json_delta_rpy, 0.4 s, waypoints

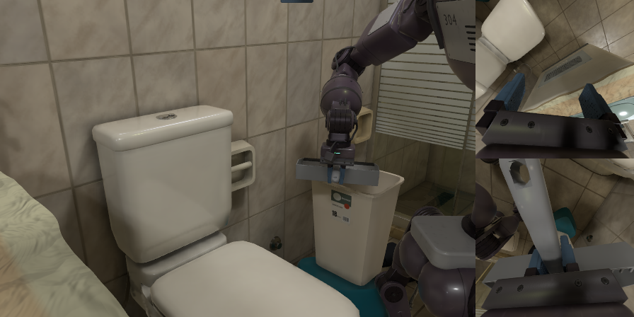R 412 -209 656, 1 3 -100, 98 -21 1, 22. L 585 421 1136, 3 0 -100, 0 100 0, 94. Camera 624 876 1105, 7 -94 -33, -100 -6 -2

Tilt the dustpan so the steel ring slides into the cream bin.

{"right": {"position": {"x": -4.3, "y": -57.5, "z": -7.1}, "rotation": {"roll": 4.4, "pitch": -1.0, "yaw": -13.5}, "grip": 0.00}, "left": {"position": {"x": -0.3, "y": 0.1, "z": 0.3}}}
